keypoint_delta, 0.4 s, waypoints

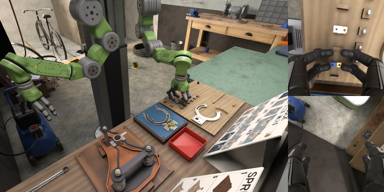R -502 520 584, 0 100 0, 96 0 -28, 126, tips 18 -74 147, 18 74 147, -18 74 147, -18 -74 147. L 200 545 724, 6 100 7, 74 0 -67, 13, tips 18 16 129, 18 -13 128, -18 -18 131, -18 18 131. Base. Camera 1365, 1 58 82, 100 -1 0

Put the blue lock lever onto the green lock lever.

R500500500 L491477467496499502504499497t500500500i500500500m500505497r500495497 B500500500
